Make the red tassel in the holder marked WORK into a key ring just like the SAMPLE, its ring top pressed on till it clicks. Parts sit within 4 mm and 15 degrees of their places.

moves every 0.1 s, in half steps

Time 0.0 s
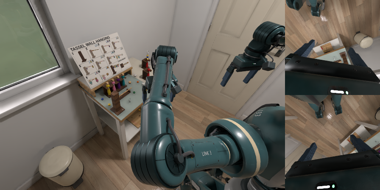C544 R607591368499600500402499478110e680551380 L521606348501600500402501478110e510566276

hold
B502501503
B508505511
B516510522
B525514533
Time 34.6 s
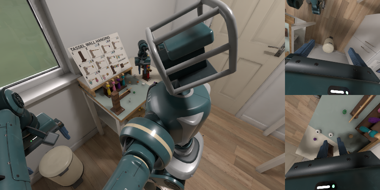C544 R502648461500600501401500484030e577594471 L433606293500600501449501414110e478565235

R458540413500506500500
R458542413498506501500e429482502
R458540416498504501500e423484499
R457540414498504501500e416490496
R458542413498504501500e411494490
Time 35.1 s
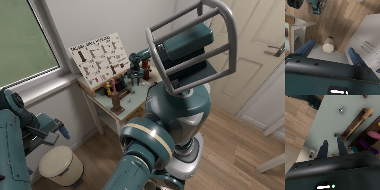C544 R489659437500600500401500489030e556590472 L433606293500600501449501414110e478566236

R459540415498504501500e405496481
R460538417498506501500
R468532433
R476524451
R488512475
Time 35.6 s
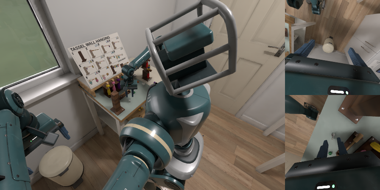C544 R480668419500600500400500492030e534590467 L433606293500600501449501414110e478566236

hold
hold
hold
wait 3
R499500503
hold
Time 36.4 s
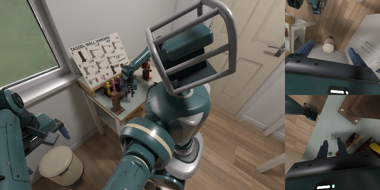C544 R480668419500600499400500492030e533591467 L433606293500600501449501414110e478566236

hold
hold
R500526500502508499500
R498548501502514499500
R498546501500510500500
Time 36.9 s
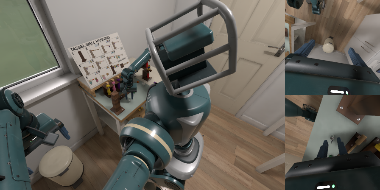C544 R480674420500600500400500499030e532593467 L433606293500600501449501414110e478566236

R500532500
R500516500
hold
hold
R500498500500500500470
hold
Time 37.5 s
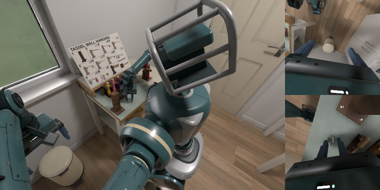C544 R480677420500600500400500499026e531596467 L433606293500600501449501414110e478566236

hold
hold
hold
hold
hold
hold
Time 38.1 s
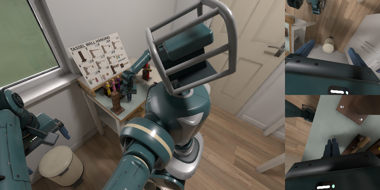C544 R480677420500600500400500499003e531596467 L433606293500600501449501414110e478566236

R502472508500502500500
R508444518500506500500
R523436542500514500500e562466519
R536442569500522500500e585474522
R540446583500524500500e599486523
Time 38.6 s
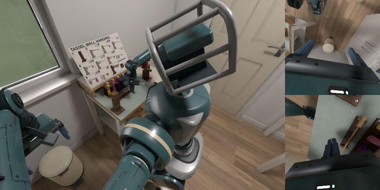C544 R486663431499600500401499512003e544590470 L433606293500600501449501414110e478566236

R543448586502524499500
R543448586502526499500
R541450585502526499500
R541450585501526497500
R541450585501524497500
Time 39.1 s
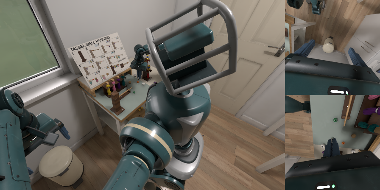C544 R499648455500600499407500536003e570591472 L433606293500600501449501414110e478566236

R542450587502524499500
R543448589502526499500
R542448587502526499500
R541450585502526499500e533504492
R543454589502526499500e528502493
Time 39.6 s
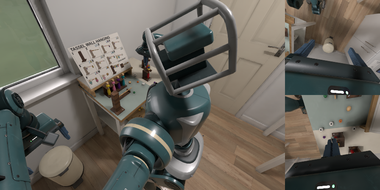C544 R511634478499600500418500557003e583594470 L433606293500600501449501414110e478566236

R542462587502524499500e522502494
R533486569502516499500
R522508545
R511510523
R502504508
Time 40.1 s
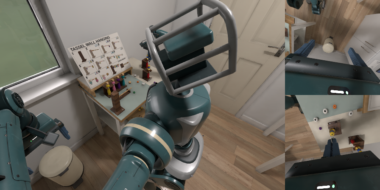C544 R518633491500600500424500565003e587596469 L433606293500600501449501414110e478566236

hold
hold
R500500500
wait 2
R499510498
R498518497
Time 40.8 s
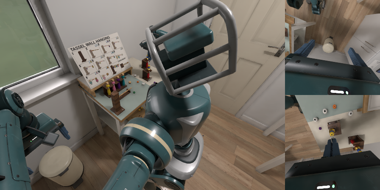C544 R518634491500600500424500565003e587596469 L433606293500600501449501414110e478566236

R498522497
R499522498
R499520498
R500516500
R500510500
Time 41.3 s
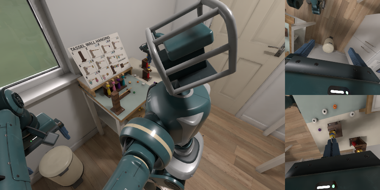C544 R518639491500600500424500565003e588597469 L433606293500600501449501414110e478566236

hold
hold
hold
R500508500
R500516500
R500522500
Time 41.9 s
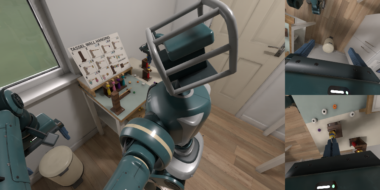C544 R517640490499600501424499565003e588598469 L433606293500600501449501414110e478566236

R501528502
R501532502
R503536501
hold
hold
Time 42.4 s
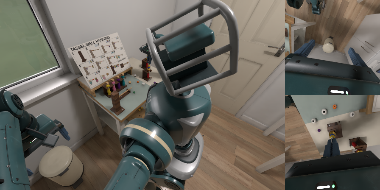C544 R517640490499600501424498565004e588598469 L433606292500600501449501414110e478566235

hold
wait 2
R502520503
R502508503
R501500502
R501496502
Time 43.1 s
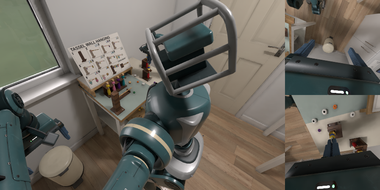C544 R518640491499600500424500565004e588598469 L433606293500600501449501414110e478566236

R501492502
R500492500
hold
hold
hold
R500504500
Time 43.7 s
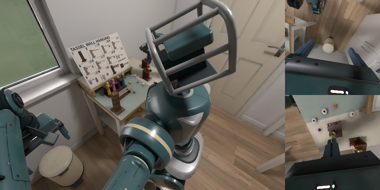C544 R518639491500600500424500565004e588598469 L433606293500600501449501414110e478566236

R500508500
R500508500
R500504500500502500522
hold
hold
